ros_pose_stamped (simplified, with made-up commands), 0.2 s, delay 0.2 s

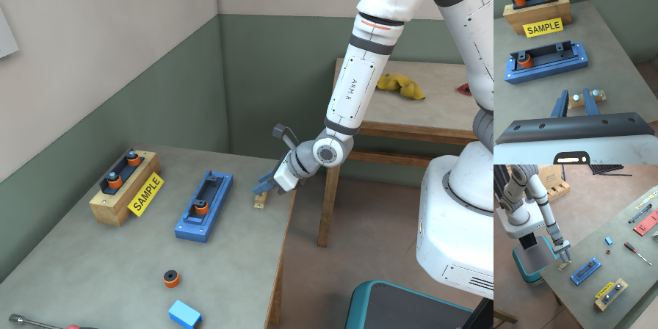R 538 138 54, 71 0 -70, 0 -100 0, 28. Camera 289 716 599, 35 -71 -61, -91 -42 -4
pose: {position: {x: 0.5383, y: 0.1379, z: 0.0541}, orientation: {x: -0.922, y: -0.001, z: -0.387, w: 0.000}}
gripper: {position: 0.0277}

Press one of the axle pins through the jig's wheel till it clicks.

pose: {position: {x: 0.5378, y: 0.1375, z: 0.0525}, orientation: {x: -0.924, y: 0.000, z: -0.383, w: 0.002}}
gripper: {position: 0.0157}
